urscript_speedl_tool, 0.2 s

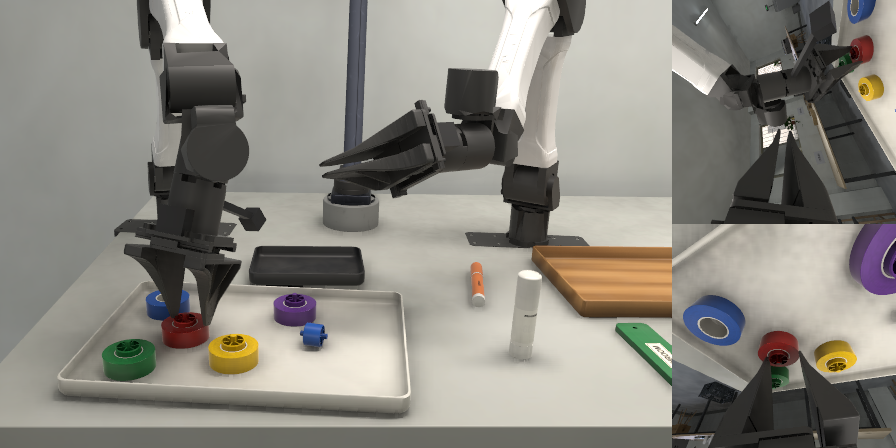R -154 315 640, -17 93 -32, 96 9 -27, 37. L -2 162 697, -82 -5 -57, 26 85 -45, 10. Camera 1152, 1 31 95, 100 -2 0

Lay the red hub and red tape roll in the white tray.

speedl(in_tool([-0.001, -0.001, 0.000, 0.02, 0.00, -0.01]), a=5) # right
rq_move(84) # right
speedl(in_tool([0.000, 0.000, 0.000, 0.00, 0.00, 0.00]), a=5) # left
rq_move(219) # left
